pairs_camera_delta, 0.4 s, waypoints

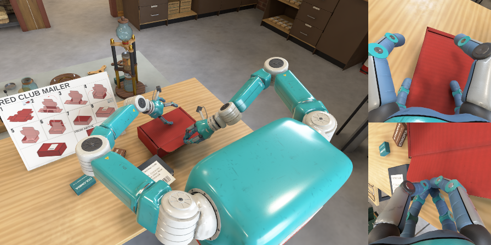R 11 72 972, -76 49 42, 63 71 32, 0, tips 0 -5 123, 9 0 124, 0 6 124, -9 0 123. L -81 -54 1096, 52 7 85, 79 -43 -45, 94, tips 0 53 123, 53 0 123, 0 -55 123, -62 0 122. Base. Camera 861, 8 -70 -71

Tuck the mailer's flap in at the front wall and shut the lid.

R: position x=+0 y=+8 z=+19 rotation rx=+6.1 ry=-6.8 rz=-5.2 thumb thumb_x=+0 thumb_y=+6 thumb_z=-2 index index_x=-5 index_y=+0 index_z=-3 middle middle_x=+0 middle_y=-7 middle_z=-3 ring ring_x=+6 ring_y=+0 ring_z=-3 | L: position x=+0 y=+7 z=+2 rotation rx=+2.4 ry=-0.1 rz=+4.0 grip=-1 thumb thumb_x=+0 thumb_y=+0 thumb_z=+0 index index_x=+0 index_y=+0 index_z=+0 middle middle_x=+0 middle_y=+2 middle_z=+1 ring ring_x=+1 ring_y=+0 ring_z=+2 | base forward=-1 left=+0 turn_left=+0.0
